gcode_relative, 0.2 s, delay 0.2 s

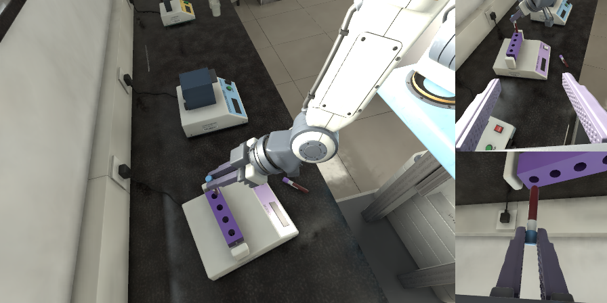R 789 -148 1034, 72 -23 -66, 30 95 0, 14. L 559 207 1199, 35 -75 -55, -91 -42 0, 80. Camera 756 95 1485, -3 -56 -83, -97 22 -12

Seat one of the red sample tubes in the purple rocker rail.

T1 G91 G1 X0.4 Y-0.6 Z-7.0 A-0.3 B-0.3 C0.0 S0.0
